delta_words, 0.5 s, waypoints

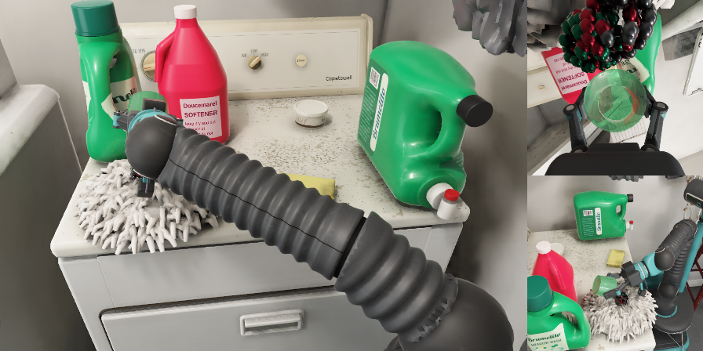R -208 313 625, -33 28 90, -93 -25 -26, 72. Camera 446, 0 57 82, 100 0 0

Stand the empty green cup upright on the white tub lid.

R right 80 up 8 away 31 tipnear 16 cw 23 tipleft 33 close 10
